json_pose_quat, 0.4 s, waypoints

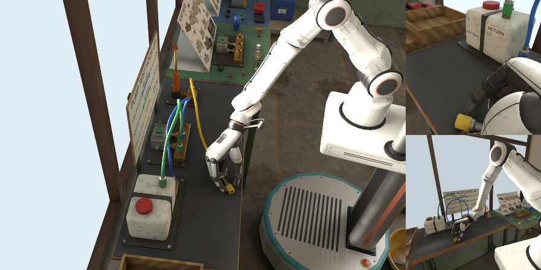R 467 381 22, -37 39 -84, 73 68 0, 14, tips 21 41 177, 28 91 178, 4 62 106, -14 57 94, -30 55 85. Camera 352 1202 1115, 18 -67 -72, -95 -30 4
{"arm": {"position": [0.467, 0.381, 0.022], "rotation": [0.256, -0.384, -0.880, -0.110], "gripper": 0.014, "thumb": [0.021, 0.041, 0.177], "index": [0.028, 0.091, 0.178], "middle": [0.004, 0.062, 0.106], "ring": [-0.014, 0.057, 0.094], "little": [-0.030, 0.055, 0.085]}}

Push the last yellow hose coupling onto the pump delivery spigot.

{"arm": {"rotation": [0.252, -0.391, -0.878, -0.113], "gripper": 0.007, "thumb": [0.021, 0.047, 0.177], "index": [0.027, 0.090, 0.178], "ring": [-0.015, 0.057, 0.094]}}
